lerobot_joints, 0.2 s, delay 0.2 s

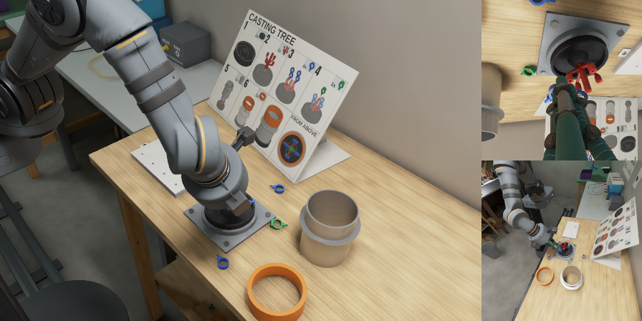R joints 58 14 38 108 29 53 6, 384 -423 954, 45 19 -87, -75 61 -25, 4. Torso joints 805. Base. Camera 4 -857 1575, 50 56 -66, 75 -66 1
{"j1.pos": 58.4, "j2.pos": 14.2, "j3.pos": 38.2, "j4.pos": 108.1, "j5.pos": 28.6, "j6.pos": 53.4, "j7.pos": 5.7, "grip.pos": 3, "t1.pos": 804.6, "forward.pos": 0.0, "left.pos": 0.0, "turn_left.pos": 0.0}

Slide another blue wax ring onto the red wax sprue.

{"j1.pos": 60.8, "j2.pos": 22.7, "j3.pos": 40.3, "j4.pos": 119.6, "j5.pos": 46.6, "j6.pos": 67.1, "j7.pos": 14.6, "grip.pos": 0, "t1.pos": 804.6, "forward.pos": -0.1, "left.pos": 0.2, "turn_left.pos": 0.0}
